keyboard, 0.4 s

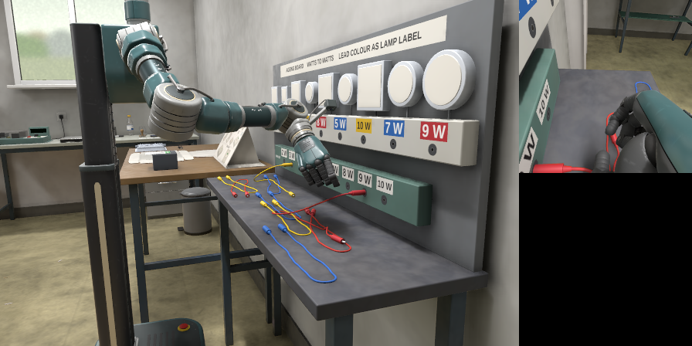R 179 194 877, 49 87 -4, -9 1 -100, 10, tips 17 29 106, 18 65 108, 6 43 74, -10 40 66, -21 39 59. Base. Camera 1085, 0 18 98, 100 3 0

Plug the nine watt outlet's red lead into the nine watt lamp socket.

> a29 f17 s31 e23 x1
